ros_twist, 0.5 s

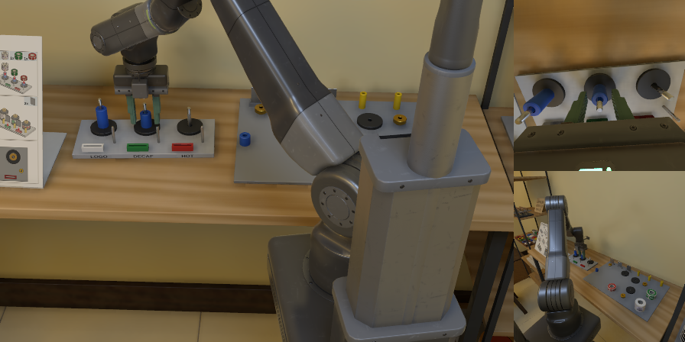R 565 339 45, 0 0 -100, -12 -99 0, 40. Base. Camera -807 298 975, 77 -12 -62, -14 -99 1

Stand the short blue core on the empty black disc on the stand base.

twist: {linear: {x: -0.010, y: -0.030, z: 0.102}, angular: {x: 0.00, y: 0.00, z: 0.00}}
gripper: {position: 0.040}
cmd_vel: {linear: {x: 0.000, y: 0.000}, angular: {z: 0.000}}
